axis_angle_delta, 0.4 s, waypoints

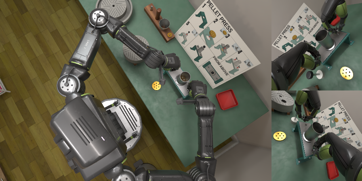R 534 -60 151, 1 1 -100, 64 77 1, 9, tips 15 34 125, 24 56 125, 7 58 125, -10 43 56, -22 42 51. L 504 93 159, 2 0 -100, -95 32 -2, 10, tips 15 -34 124, 24 -57 125, 6 -59 125, -10 -42 57, -22 -41 52. Base. Camera 212 -32 1106, 7 12 -99, 86 -52 0

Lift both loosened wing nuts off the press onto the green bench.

right position: -6.8 -0.3 0.7; rotation: 0.00 0.00 -1.00 10.0; gripper: 0.0; thumb: 0.1 1.1 -0.4; index: -0.1 -0.6 -0.2; middle: 0.0 -0.5 -0.2; ring: 0.0 0.0 0.0; little: 0.1 -0.1 0.0
left position: -9.1 3.2 -0.2; rotation: -0.01 -0.04 -1.00 6.9; gripper: 0.0; thumb: 0.0 -1.0 -0.3; index: -0.1 0.5 -0.2; middle: 0.0 0.6 -0.2; ring: 0.0 0.0 0.0; little: 0.0 0.0 -0.1
base: 0.0 0.0 0.0
